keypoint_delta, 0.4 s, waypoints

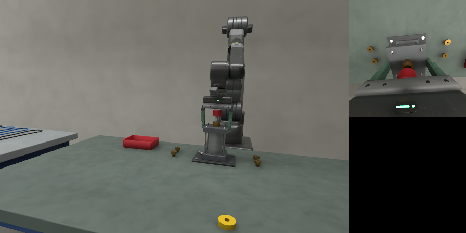R 176 157 869, 0 100 -1, -96 1 27, 96. Base. Camera 300, 0 14 99, 100 -3 0

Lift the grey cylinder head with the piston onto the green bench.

R500497500490500502509500497 B500500500
